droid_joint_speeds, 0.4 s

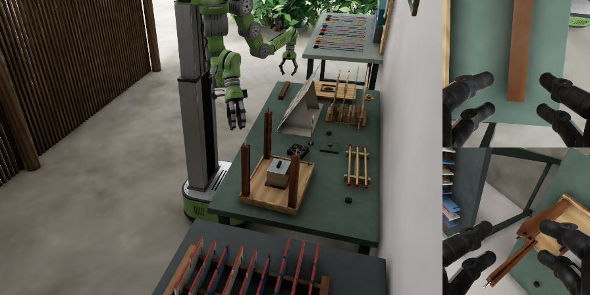R joints 62 -13 74 69 141 117 -39, 330 -664 354, 27 -51 -82, -39 72 -57, 46, tips 18 -31 147, 18 31 147, -18 31 147, -18 -31 147. L joints 62 28 -7 81 123 155 58, 307 550 97, 1 -28 -96, -100 -6 0, 46, tips 19 31 147, 18 -31 147, -18 -31 147, -18 31 147. Torso joints 739. Base. Camera 727 -1913 1085, -30 79 -54, 94 33 -4

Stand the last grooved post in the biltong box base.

[0.00, 0.00, 0.00, 0.00, 0.00, 0.00, 0.00, 0.63, 0.000, 0.000, 0.000, 0.000, 0.000, 0.000, 0.000, 0.000, 0.000, 0.000, 0.000, 0.000, 0.00, 0.04, -0.04, -0.11, 0.08, -0.08, -0.03, 0.63, 0.000, 0.000, 0.000, 0.000, 0.000, 0.000, 0.000, 0.000, 0.000, 0.000, 0.000, 0.000, 0.000, 0.000, 0.000, 0.000]
